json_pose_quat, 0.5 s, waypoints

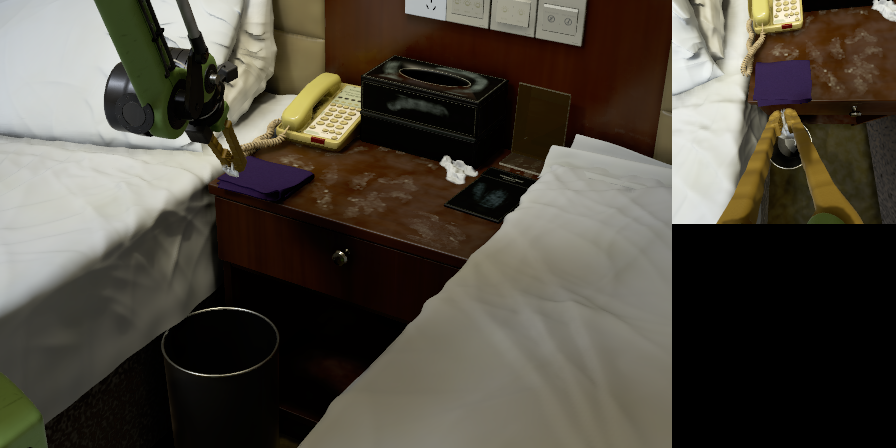R 911 178 649, 57 11 -81, 20 -98 0, 2. Camera -410 -814 1463, 75 45 -49, 51 -86 0
{"arm": {"position": [0.911, 0.178, 0.649], "rotation": [0.030, -0.948, -0.094, -0.303], "gripper": 0.002}}

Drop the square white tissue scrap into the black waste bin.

{"arm": {"position": [0.878, 0.188, 0.569], "rotation": [0.031, -0.950, -0.103, -0.293], "gripper": 0.005}}
